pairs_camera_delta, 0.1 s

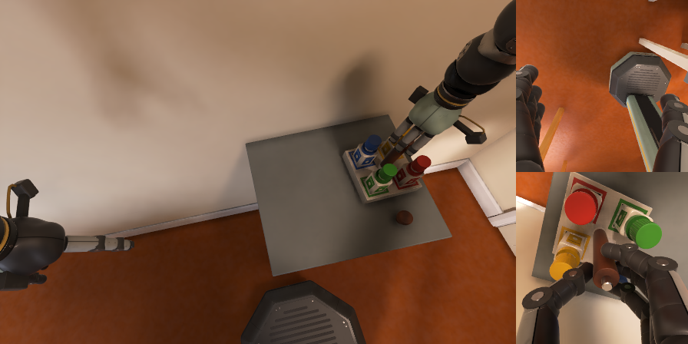R 358 -73 590, 0 44 90, -77 57 -28, 20, tips 0 -17 145, 23 8 144, 0 21 148, -23 8 145. L -307 145 427, 6 41 91, 97 -22 4, 126, tips 0 76 145, 23 -74 147, 0 -74 147, -23 -74 147. Base. Camera 707, -6 -41 -91

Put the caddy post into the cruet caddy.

R: position x=+2 y=+1 z=+1 rotation rx=+1.0 ry=+10.9 rz=+23.9 grip=-15 thumb thumb_x=+0 thumb_y=+10 thumb_z=-3 index index_x=+0 index_y=+0 index_z=+0 middle middle_x=+0 middle_y=-17 middle_z=-6 ring ring_x=+0 ring_y=+1 ring_z=+0 | L: position x=+0 y=+0 z=+0 | base forward=+0 left=+0 turn_left=+0.0
